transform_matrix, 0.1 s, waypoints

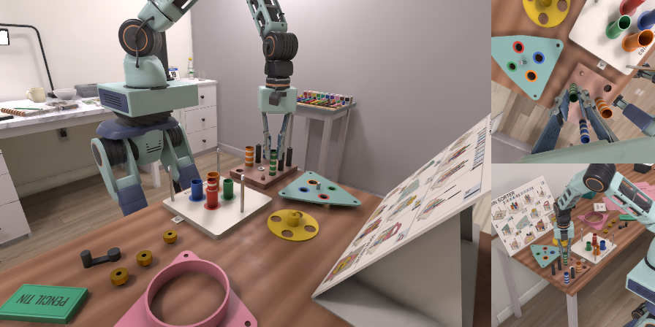R 490 109 872, 1 0 -100, -70 -72 -1, 19. Base. Camera 895 -495 1153, -59 70 -40, 76 65 2
matrix: 0.718 -0.696 0.009 0.490 -0.696 -0.718 -0.001 0.109 0.007 -0.006 -1.000 0.872; gripper: 0.019
base: 0.000 0.000 0.000

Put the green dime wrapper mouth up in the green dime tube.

matrix: 0.718 -0.696 0.004 0.489 -0.696 -0.718 -0.003 0.108 0.006 -0.001 -1.000 0.871; gripper: 0.018
